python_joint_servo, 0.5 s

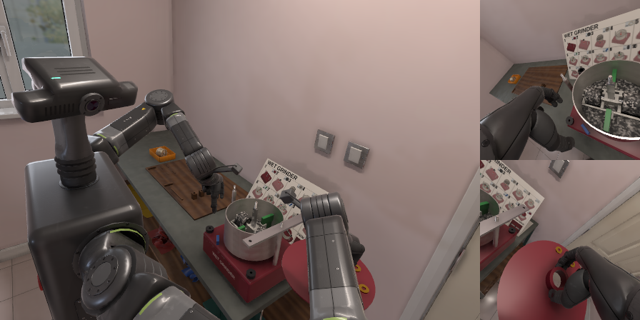R joints 126 76 -111 121 78 -71 47, 424 -326 342, 0 0 -100, 100 1 0, 41, tips 15 17 125, 23 73 125, 7 74 125, -10 43 56, -22 42 51. L joints 113 24 -107 124 78 -98 146, 386 96 278, 7 -9 -99, -68 -73 2, 73, tips 15 -3 124, 24 -91 125, 7 -90 125, -10 -40 66, -22 -40 59. Torso joints 381. Base. Camera -46 -549 812, 56 71 -43, 80 -59 8
right.servo_j([2.203, 1.324, -1.944, 2.118, 1.361, -1.246, 0.821])
right.gripper.move(0.041)
right.move_thumb(0.015, 0.017, 0.125)
right.move_index(0.023, 0.073, 0.125)
right.move_middle(0.007, 0.074, 0.125)
right.move_ring(-0.010, 0.043, 0.056)
right.move_little(-0.022, 0.042, 0.051)
left.servo_j([1.974, 0.427, -1.865, 2.170, 1.363, -1.718, 2.550])
left.gripper.move(0.073)
left.move_thumb(0.015, -0.003, 0.124)
left.move_index(0.024, -0.091, 0.125)
left.move_middle(0.007, -0.090, 0.125)
left.move_ring(-0.010, -0.040, 0.066)
left.move_little(-0.022, -0.040, 0.059)
torso.move(0.381)
base.move(0.000, 0.000, 0.000)

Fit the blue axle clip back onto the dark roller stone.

right.servo_j([2.202, 1.326, -1.945, 2.121, 1.357, -1.244, 0.823])
right.gripper.move(0.026)
right.move_thumb(0.017, 0.047, 0.117)
right.move_index(0.021, 0.058, 0.121)
right.move_middle(0.007, 0.059, 0.120)
right.move_ring(-0.011, 0.043, 0.056)
right.move_little(-0.022, 0.042, 0.050)
left.servo_j([1.785, 0.375, -1.984, 2.210, 1.236, -1.709, 2.904])
left.move_middle(0.007, -0.091, 0.125)
torso.move(0.383)
